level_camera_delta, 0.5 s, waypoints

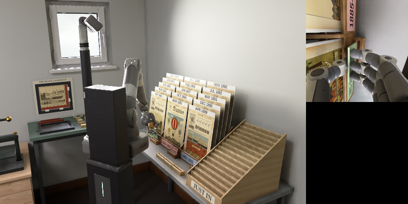R -21 729 2028, 28 95 14, -85 31 -42, 0, tips 0 -27 176, 30 -7 165, 0 -7 165, -30 -7 165. Base. Camera 820, -1 23 97, 100 3 0

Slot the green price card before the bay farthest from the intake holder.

R499501499500500500500t500528488i500487490m500487490r500487490
